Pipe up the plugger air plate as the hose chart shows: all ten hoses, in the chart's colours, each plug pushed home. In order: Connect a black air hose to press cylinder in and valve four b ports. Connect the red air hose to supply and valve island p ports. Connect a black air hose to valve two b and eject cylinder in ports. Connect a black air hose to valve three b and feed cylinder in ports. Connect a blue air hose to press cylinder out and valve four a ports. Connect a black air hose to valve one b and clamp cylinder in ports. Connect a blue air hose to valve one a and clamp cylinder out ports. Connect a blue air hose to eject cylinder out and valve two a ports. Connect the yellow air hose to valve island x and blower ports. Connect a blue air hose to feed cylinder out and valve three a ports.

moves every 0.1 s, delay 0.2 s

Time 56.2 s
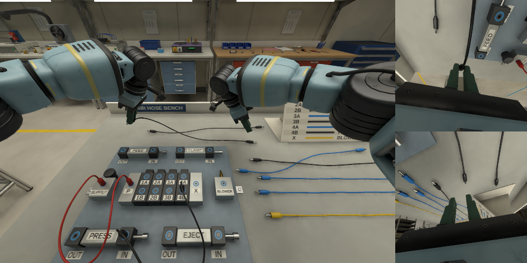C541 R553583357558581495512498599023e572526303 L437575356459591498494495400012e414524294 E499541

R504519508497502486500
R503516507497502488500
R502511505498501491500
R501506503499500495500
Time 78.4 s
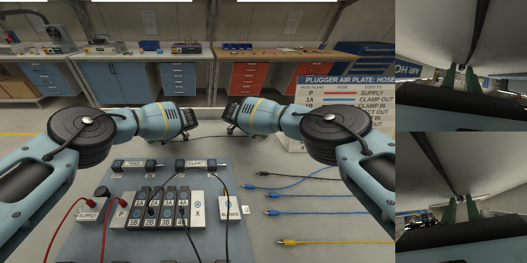C541 R581604373582557508490500599023e570544305 L446605362418557509489500401023e447544301 E499541

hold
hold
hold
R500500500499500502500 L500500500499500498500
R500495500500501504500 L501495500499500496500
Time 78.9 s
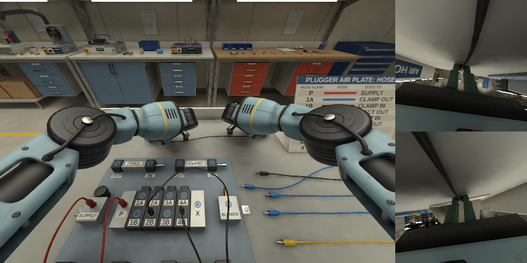C541 R581604373582557509490500599012e570544305 L446605362418557509489500401012e447544301 E499541

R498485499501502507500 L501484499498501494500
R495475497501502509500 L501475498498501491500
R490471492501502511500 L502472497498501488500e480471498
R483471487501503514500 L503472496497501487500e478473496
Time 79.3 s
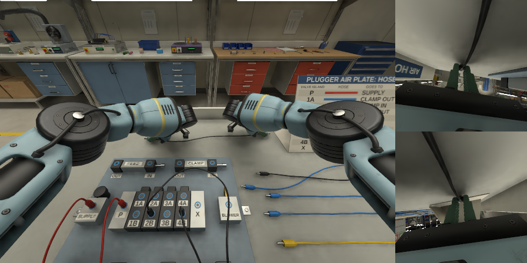C541 R581601372578561508491499600012e573540304 L447602361421561509488499401012e444540301 E499541

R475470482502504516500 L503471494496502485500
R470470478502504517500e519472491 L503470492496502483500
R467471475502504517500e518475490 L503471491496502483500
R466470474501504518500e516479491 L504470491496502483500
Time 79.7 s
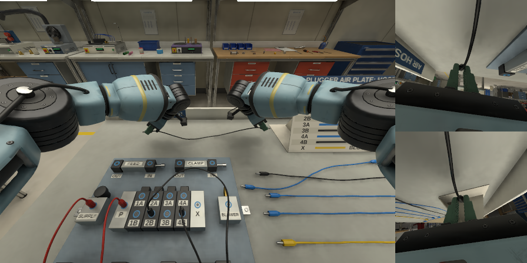C541 R574589367565576506496495600013e582529302 L448589360435576508486498401012e433529299 E499541

R466470474501504518500 L505471492495501483500
R466469475502504518500 L505470492495501483500
R466470475502504518500 L504471491496502483500
R466470475501504518500 L504470491496502483500e481488490
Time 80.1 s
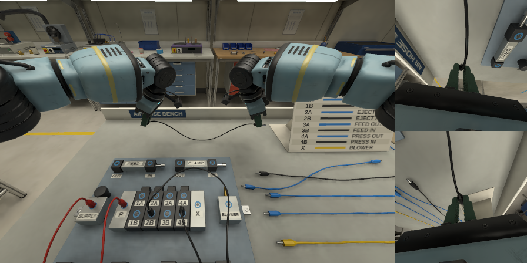C541 R559575356543590506503492600012e590519298 L450576356457590504483496402012e422521296 E499541

R464473474501504517500e510488491 L504473491496502483500
R463478473501503517500 L504477491496502483500
R461484472501503516500 L504484490496502484500
R460490470501503516500 L504490490496502485500
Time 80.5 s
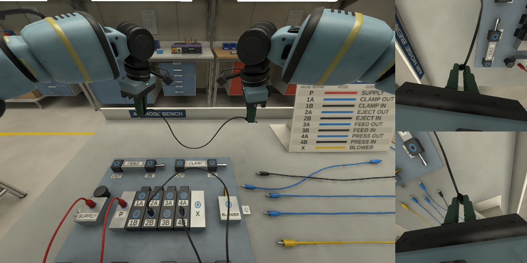C541 R544562344518598507511491599012e595514294 L452564353482598500479496402012e414517292 E499541

R458494469501504516500e505499497 L504494490496501486500
R458496469501504515500e502498498 L504495489497501486500
R457497468501503515500e499499500 L504496489497502486500
R457496468502503515500 L503496489496502485500
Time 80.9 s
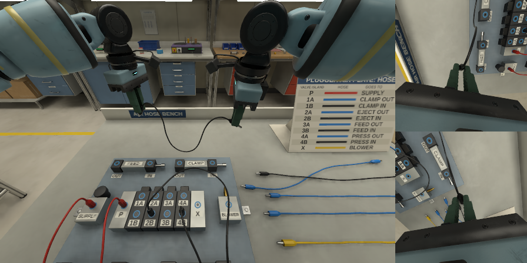C541 R527557331495599509518492598012e598512292 L453558348505600495476496403012e406518289 E499541

R457496468502503515500 L503496489496501485500
R457496469501503515500 L503495489496501486500
R457496469501503515500 L503495489497502486500
R458496469501503515500e490497503 L504495490497502486500
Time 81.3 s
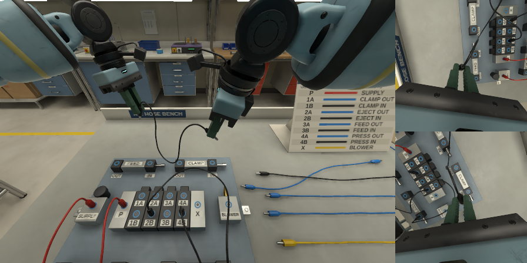C541 R509555317474596513524494597012e597512292 L455556343527596490473497404012e399522287 E499541

R460496470501502514500e488494502 L503495490496501487500
R465496474501502513500 L502495491497501488500
R473497480501502510500 L502496493498501490500e491504495
R482498487501501507500 L501498496498501493500e494501496
